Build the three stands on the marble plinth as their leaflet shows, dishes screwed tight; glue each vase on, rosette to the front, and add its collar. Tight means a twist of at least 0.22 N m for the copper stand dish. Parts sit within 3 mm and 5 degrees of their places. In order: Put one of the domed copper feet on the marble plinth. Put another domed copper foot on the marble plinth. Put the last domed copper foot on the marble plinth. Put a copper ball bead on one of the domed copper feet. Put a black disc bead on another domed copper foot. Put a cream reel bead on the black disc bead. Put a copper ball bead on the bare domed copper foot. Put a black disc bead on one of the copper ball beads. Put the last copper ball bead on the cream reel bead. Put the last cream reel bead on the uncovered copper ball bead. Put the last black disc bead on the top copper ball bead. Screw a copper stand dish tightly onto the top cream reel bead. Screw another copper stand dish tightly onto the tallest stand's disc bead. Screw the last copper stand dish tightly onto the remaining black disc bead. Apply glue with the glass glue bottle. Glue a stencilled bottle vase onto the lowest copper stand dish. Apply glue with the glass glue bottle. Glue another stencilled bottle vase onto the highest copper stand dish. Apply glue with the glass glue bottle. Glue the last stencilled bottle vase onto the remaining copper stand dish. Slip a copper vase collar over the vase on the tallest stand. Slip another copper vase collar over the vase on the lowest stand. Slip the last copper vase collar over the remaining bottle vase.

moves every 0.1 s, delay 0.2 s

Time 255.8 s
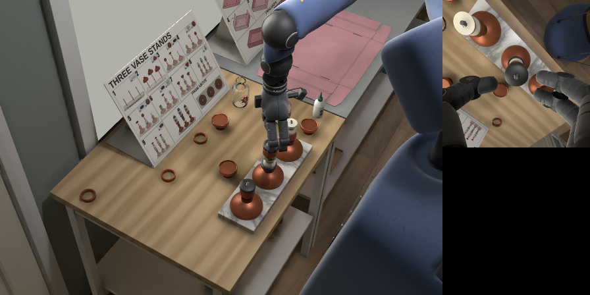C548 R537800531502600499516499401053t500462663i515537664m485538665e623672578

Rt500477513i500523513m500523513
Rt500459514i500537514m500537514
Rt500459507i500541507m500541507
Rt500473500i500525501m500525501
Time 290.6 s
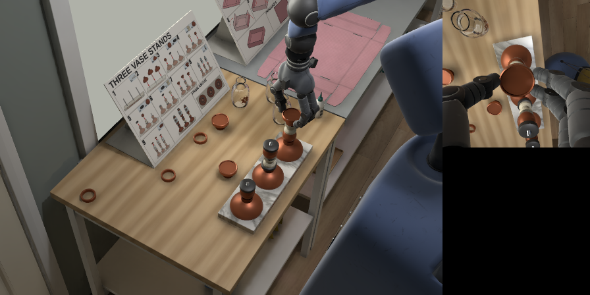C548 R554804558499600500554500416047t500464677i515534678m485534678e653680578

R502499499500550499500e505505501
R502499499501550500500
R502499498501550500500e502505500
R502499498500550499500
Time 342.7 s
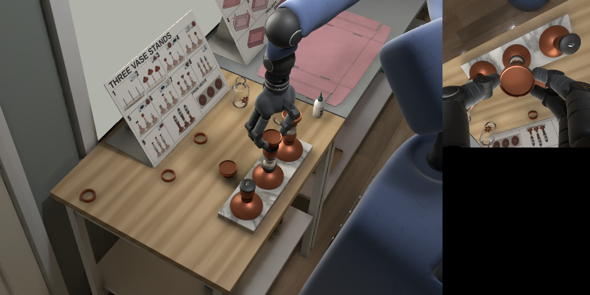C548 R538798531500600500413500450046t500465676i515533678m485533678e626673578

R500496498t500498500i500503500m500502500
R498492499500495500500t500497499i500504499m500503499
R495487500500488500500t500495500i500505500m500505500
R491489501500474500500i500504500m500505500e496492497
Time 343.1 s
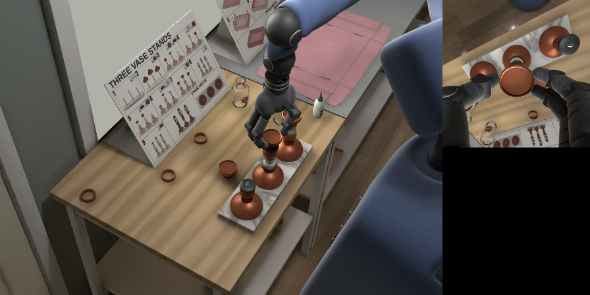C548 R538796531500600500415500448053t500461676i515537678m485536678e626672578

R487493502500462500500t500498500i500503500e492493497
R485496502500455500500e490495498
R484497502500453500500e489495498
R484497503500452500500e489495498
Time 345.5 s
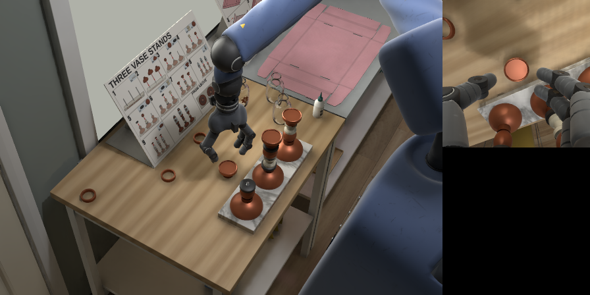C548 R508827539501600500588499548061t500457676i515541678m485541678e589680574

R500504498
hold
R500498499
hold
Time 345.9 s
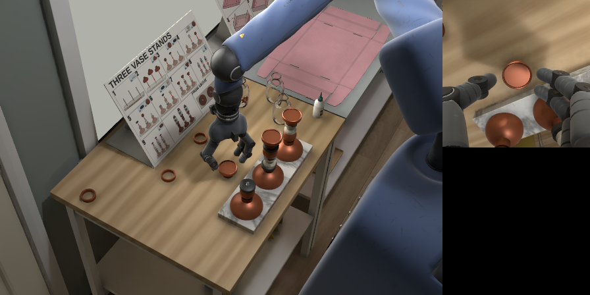C548 R508832539500600500588500547061t500457676i515541678m485541678e590686576

hold
hold
R500498500
hold
hold
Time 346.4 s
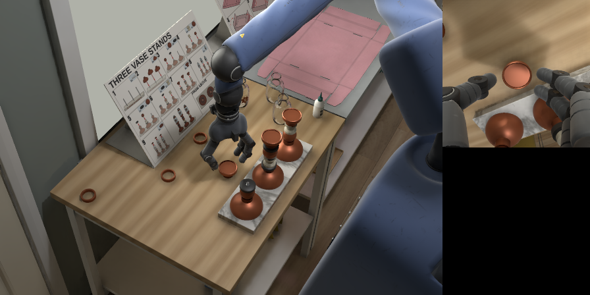C548 R508832539500600500588500547061t500457676i515541678m485541678e590686576

hold
R501509497
R501518495e500523504
R501519496e504530506
R501514497e505526505
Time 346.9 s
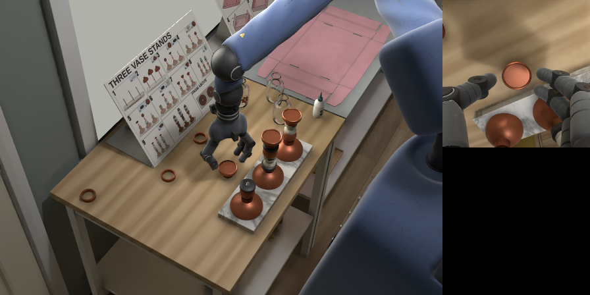C548 R508834539500600500588500547061t500457676i515541678m485541678e590689576

R500507498e503516503
hold
hold
hold
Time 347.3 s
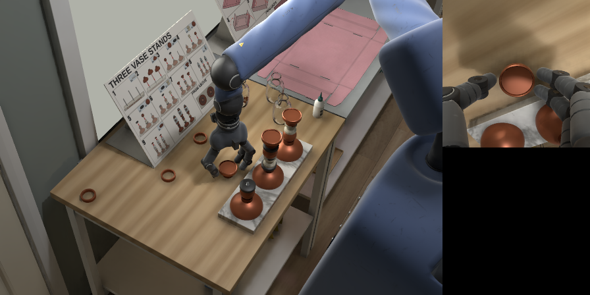C548 R508839538500600500588500547061t500457676i515541678m485541678e591696578

hold
hold
Rt500505500i500495500m500495500
hold
Ri500495500m500495500
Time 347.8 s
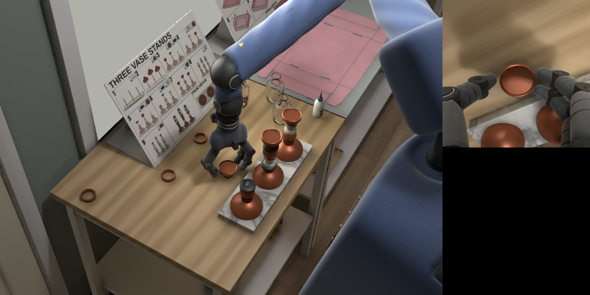C548 R508839538500600500588500547059t500458676i515540678m485540678e591696578

Rt500504500i500495500m500495500
Rt500504500i500495500m500495500
Rt500499500i500500499m500495500
Rt500502499i500498499m500498499
Rt500507499i500496499m500496499
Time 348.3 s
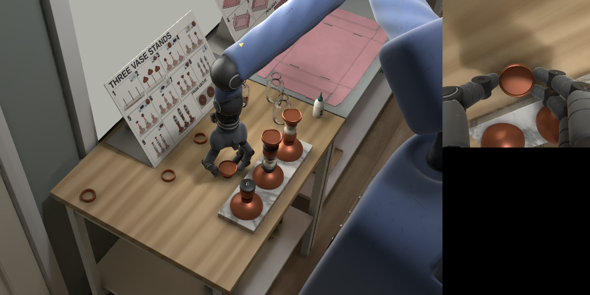C548 R508839538500600500588500547049t500463677i515535678m485535679e591696578

Rt500510498i500493499m500495498
Rm500494498
R500492499t500509498i500493499m500493498
R500481498m500493499
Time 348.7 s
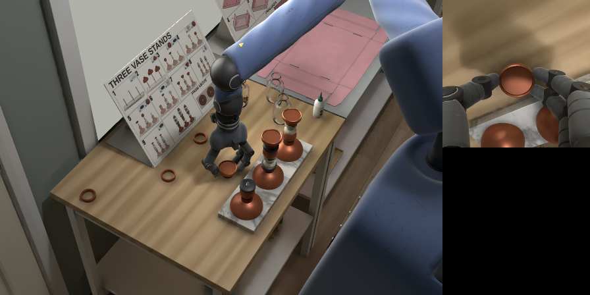C548 R508839538500600500588500547048t500464676i515534678m485534678e591696578

R498467493500496500500
R496455485500490500500
R493448475500481500500e493463491
R490447463500471499500
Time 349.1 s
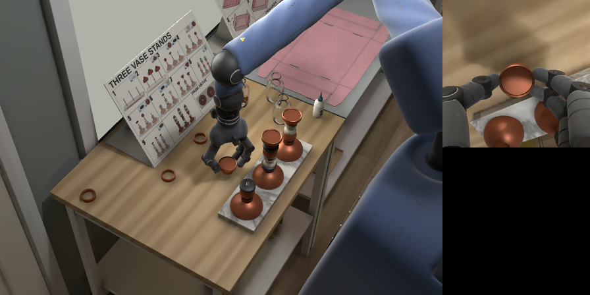C548 R508830537499600500586500551048t500464676i515534678m485534678e592689577

R492451457500463499500
R498455455500458499500
R512464459499455499500e496467489
R529477465499453499500e508474494
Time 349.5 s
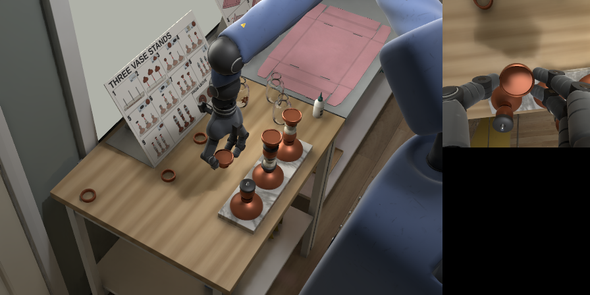C548 R505809522499600501557500582048t500464676i515534678m485534678e586672571

R540489474499454499500e518485501
R544499483499456499500e523495505
R539504489499463499500e522500507
R531506492499473499500e519503507
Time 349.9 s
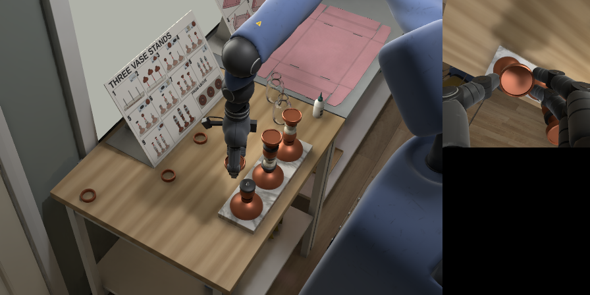C548 R517801509499600501494499600048t500464676i515534678m485534678e591663570

R520503495499484499500
R509501497500493499500
hold
hold
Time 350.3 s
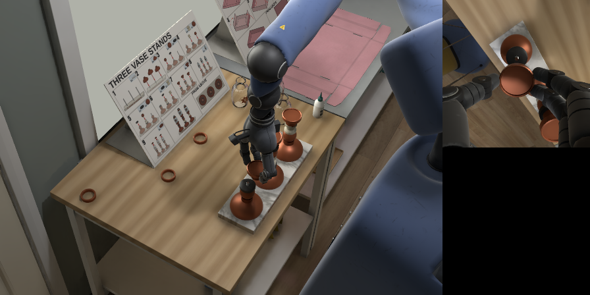C548 R528803507500600500460500592048t500464676i515534678m485534678e595664571

hold
hold
R491500495499491500500
R482502492499482501500
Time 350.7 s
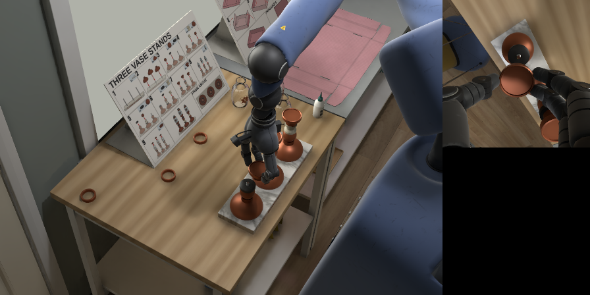C548 R528803507500600500460500591048t500464676i515534678m485534678e595664571

R481503492500482501500
R487504494500487501500
R493504496500493501500
R498504498
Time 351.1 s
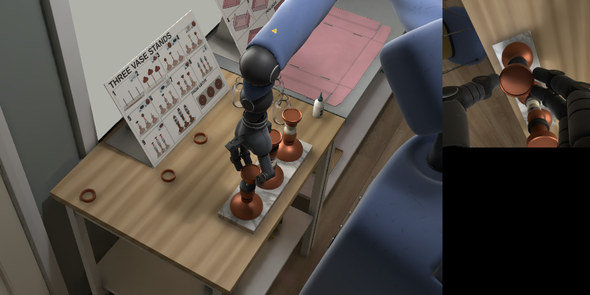C548 R522805504499600499440500580048t500464676i515534678m485534678e589665570

R500505498
R500505498
hold
hold
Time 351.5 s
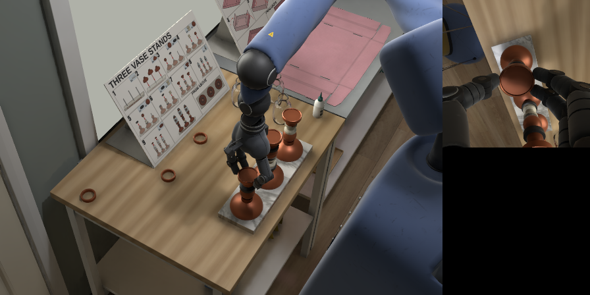C548 R521808504499600499438500579048t500464676i515534678m485534678e588667570

hold
R500499499500520500500e502501500
R500499499500540500500t500510498i500492499
R499499499501550500500
R499499499501550500500e501507503
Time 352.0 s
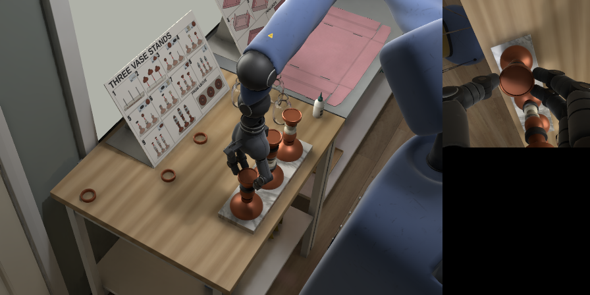C548 R521808504499600499454500589048t500463676i515534678m485533678e588667570

R499499499500550500500
R499499499500550500500i500493498e503506503
R499499499500550500500
R499499500501550500500
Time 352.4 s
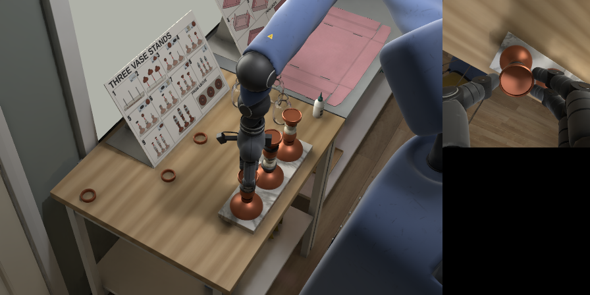C548 R521808504499600500525500597047t500463676i515533678m485533678e588670571

R500499500501550500500e501507502
R500499500500549499500
R500499500500549499500e503506503
R500499500501550500500
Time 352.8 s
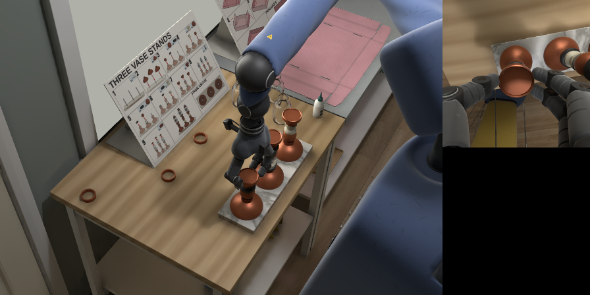C548 R521808504499600501577500563047t500463676i515533678m485533678e588672572

R500499500501550500500e502506502
R501499500501550500500
R501499500501550499500
R501499500500550499500e505506503
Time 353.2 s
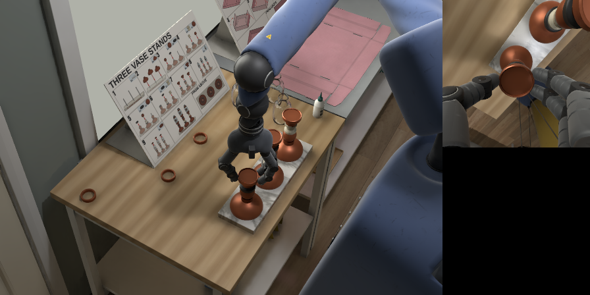C548 R521808504500600500599500488047t500463676i515533678m485533678e588675573

R501499500500550499500
R501499500501549500500
R502500500501550499500e505508504
R502499499500550499500
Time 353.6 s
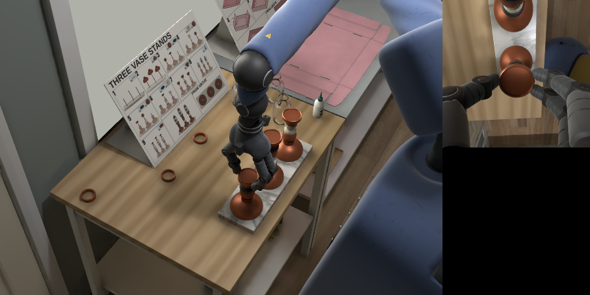C548 R521808504501600500566499425047t500464676i515533678m485533678e589678574

R502499499500550499500e505507503
R502500499501550500500
R502499499501550500500
R502499499500550500500e506507502
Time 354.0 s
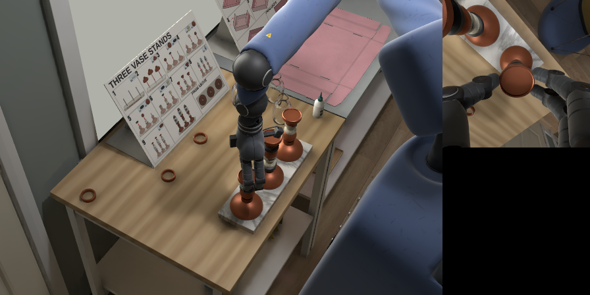C548 R521808504501600499509499400047t500464676i515534678m485534678e590679574

R501500498500550499500
R501499498500549499500
R501499498500549500500e506508503
R501500498500550500500
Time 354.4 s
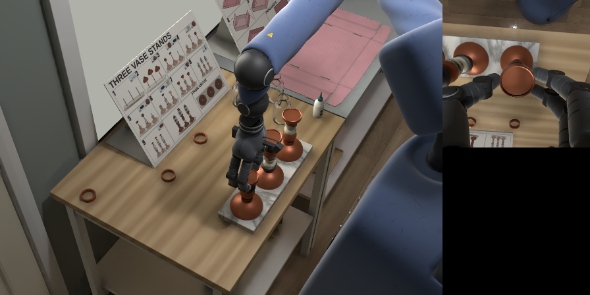C548 R521808505500600499441499420047t500464676i515534678m485534678e591682575

R501499498500550500500
R500499498500550499500e502507501
R500500498500550499500
R500499498500548500500e504505501
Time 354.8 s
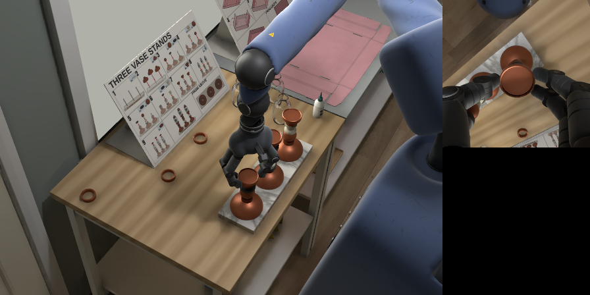C548 R521808504499600498401499488047t500464676i515534678m485534678e593685576

R500499498500533500500
R500499498500515500500
hold
hold
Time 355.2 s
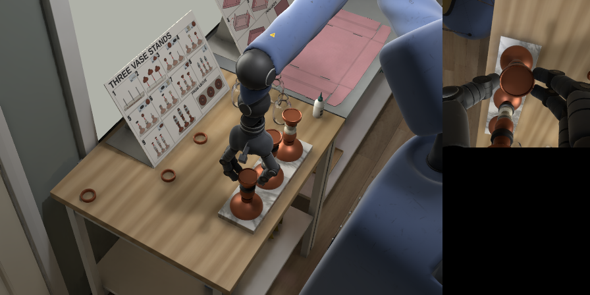C548 R521808504499600499409499541047t500464676i515534678m485534678e593686577

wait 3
R499500497
hold
hold
R500499498
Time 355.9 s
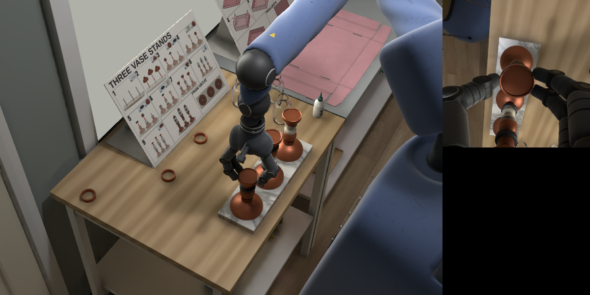C548 R521808504499600499410499544047t500464676i515534678m485534678e593686577

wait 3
R500499499
hold
hold
R500499498
hold
Rt500505499i500496499m500496499
R499500497500502500500t500501500i500499500m500499500
Rt500499500i500501500m500501500
R499500497500499500500t500497500i500503500m500503500
R500499498500489500500t500496500i500504500m500504500
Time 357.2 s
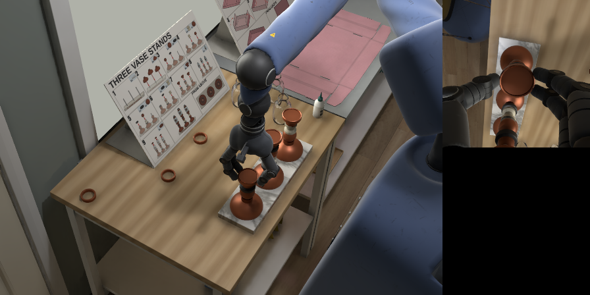C548 R521808504499600499411499545049t500463677i515534678m485535678e593687577

R500499499500471500500t500497500
R500499499500456500500e501496499
R500499499500450500500i500501500
R500498499500450500500m500501500
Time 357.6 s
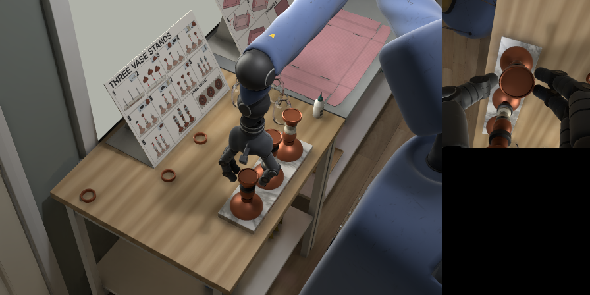C548 R521808504499600498402499519056t500459677i515538678m485538678e592686576

R500499499500450500500e500495499
R500499499500450500500i500501500
R500498499500450500500
R500499499500450500500e501495500
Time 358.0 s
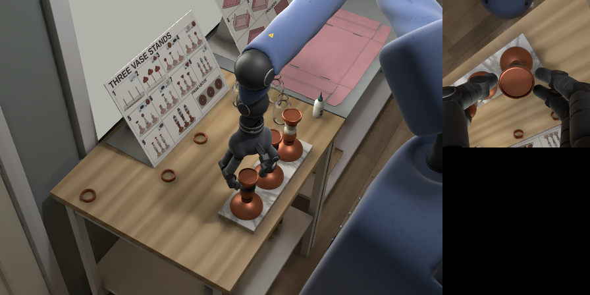C548 R521808504500600498414499448057t500459677i515539678m485539678e591683576

R500499499500450500500
R499499499500450500500e499494499
R499499499500450501500
R499499499500451501500e501494499
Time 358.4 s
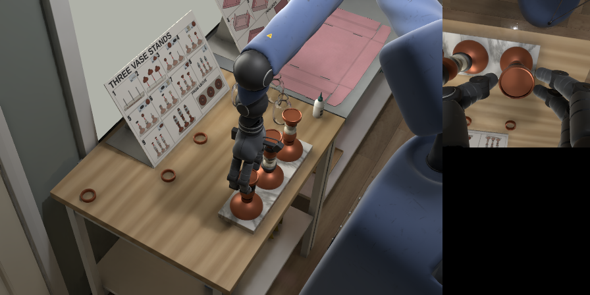C548 R521808504501600499462499408057t500459677i515539678m485539678e590682575

R500499499500451500500
R500498499500450500500
R500499498500450500500e500494499
R499499498500450500500
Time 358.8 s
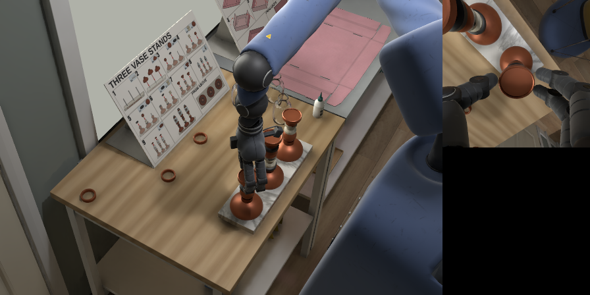C548 R521808504501600500541499409057t500459677i515539678m485539678e589679574

R499498498500450500500
R500499498500450500500e501495499
R500499499500450500500
R500499498500450500500
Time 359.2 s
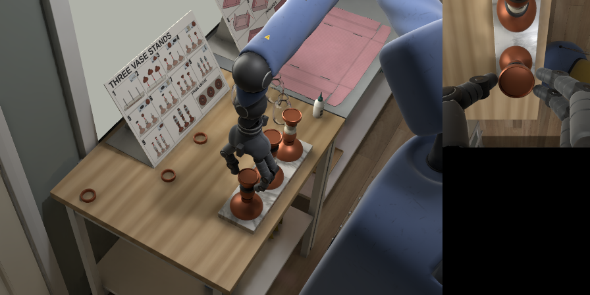C548 R521808504501600500591499459057t500459677i515539678m485539678e588676573

R500498498500451500500e503496501
R500499498499451501500e503495499
R500499498499450500500
R500499498500450500500
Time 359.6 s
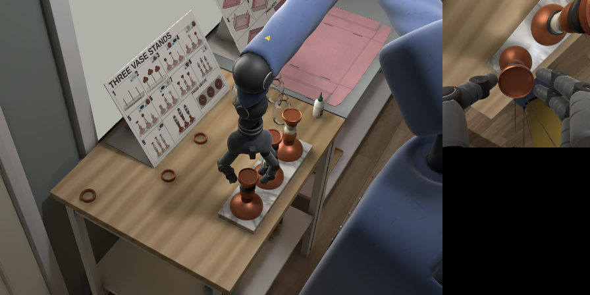C548 R521808504500600501598499521057t500459677i515539678m485539678e587674572

R499498498500450500500e503495500
R500498498500450500500
R500499498500450500500e503495500
R501499498499450500500
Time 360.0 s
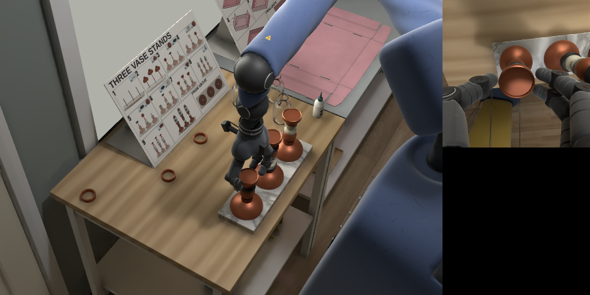C548 R521808504500600501559500581058t500459677i515539678m485539678e587671571

R501499498499450500500e504497500
R500499498500450500500
R500499499500450501500e503495499
R500499499500457500500
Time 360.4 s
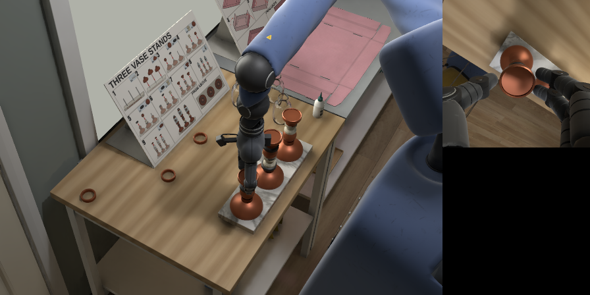C548 R521808504499600500481500598058t500459677i515539678m485539678e587669570

R500498499500475500500
R500499498500491500500
hold
hold
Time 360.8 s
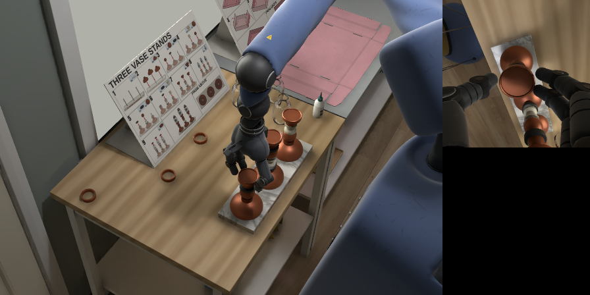C548 R521808504499600500437499577058t500459677i515539678m485539678e587667570

R500498499500499499500t500505500i500496500m500495500
R501497499500498499500
R500497499500500499500t500505500i500496500m500495500
R500498499500505499500t500501500i500496500m500495500
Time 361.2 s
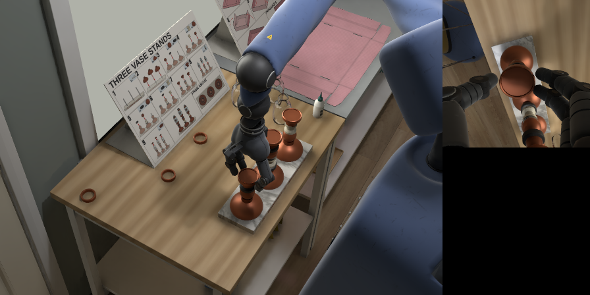C548 R521808504499600499435500576053t500462677i515538678m485537678e587667570

R500499499501522500500t500502499i500499500m500498499
R500499498501539500500t500506499i500497500m500496499e503505503
R500499498500548500500t500511497i500495499m500494498
R499499499500550500500i500494499m500493499e504507503
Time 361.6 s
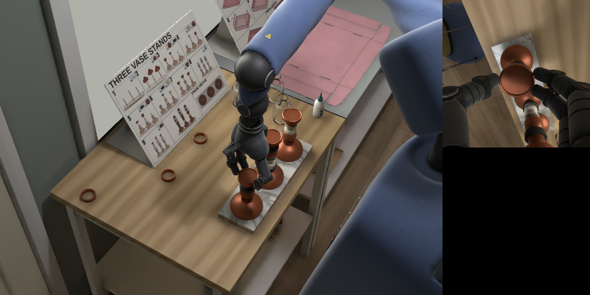C548 R521808504500600500452500588050t500463677i515535678m485535678e587668570

R499499499501550500500t500511498i500493499m500492499
R499498499501550500500
R499499499500550500500e505508504
R500499500500551500500m500492498
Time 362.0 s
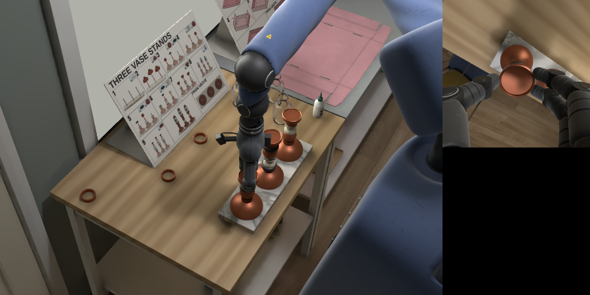C548 R521808504500600500522500598048t500464676i515535678m485534678e587670571

R500499500501550499500
R500499500501550499500e503507503
R500499500501550500500
R500499500501550500500e504507503
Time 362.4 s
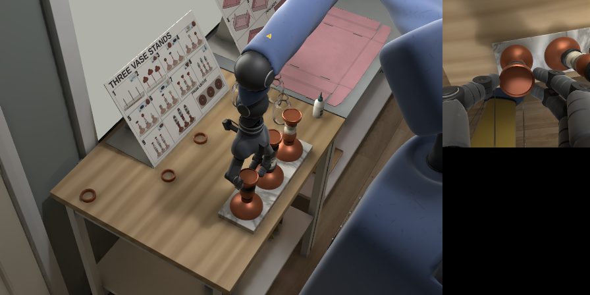C548 R521808504500600499581500558047t500464677i515534678m485534678e588673572

R500499501501550500500
R501499501501550499500e504506503
R501499500501550499500
R501499500501550499500e503506503
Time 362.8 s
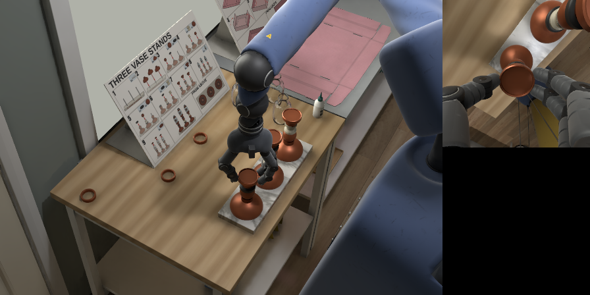C548 R521808504500600500599500489047t500464677i515534678m485534678e589676573

R501499500500550500500
R502499500501550500500e504507503
R502499500501550499500
R502499499500550499500e504506502
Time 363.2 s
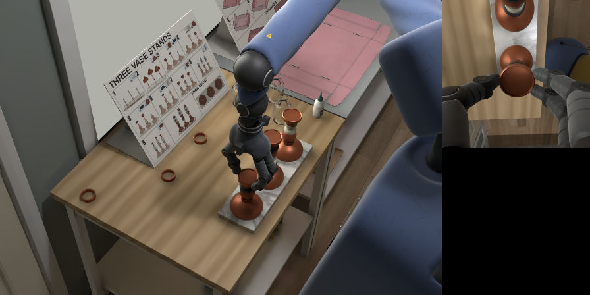C548 R521808504500600499573500432047t500464677i515534678m485534678e590678574

R502499499500550500500
R502499499501549500500
R502499499501550499500e503506503
R502499498500550499500
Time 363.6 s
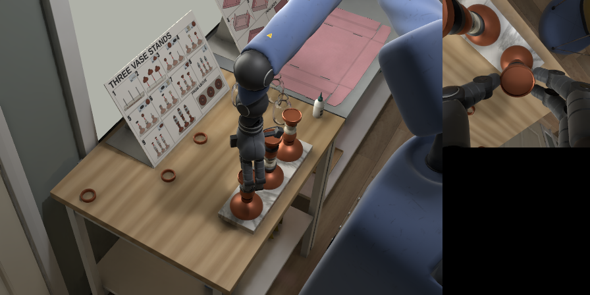C548 R521808505500600500501500400047t500465677i515535678m485534678e591681575

R502499498500550500500e506506503
R502499498500550500500
R501499497501550500500e502506502
R501499497501550499500
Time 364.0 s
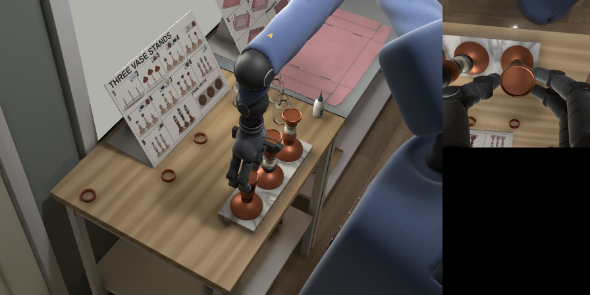C548 R521808505500600500434499425047t500465677i515535678m485535678e592683576

R500499497500549499500e502506502
R500499498500550500500
R500499498501550500500e504506503
R500499498501549500500
